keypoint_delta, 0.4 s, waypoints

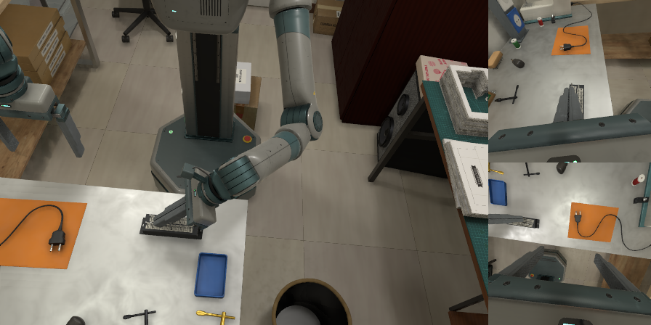R -374 632 448, 0 100 0, -100 0 7, 128. L -149 819 373, -70 70 -10, -14 0 99, 1. Camera 892, 6 83 56, 100 -7 0

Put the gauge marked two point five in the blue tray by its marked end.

R500500500500500500500500500 L500449499505504493505504502
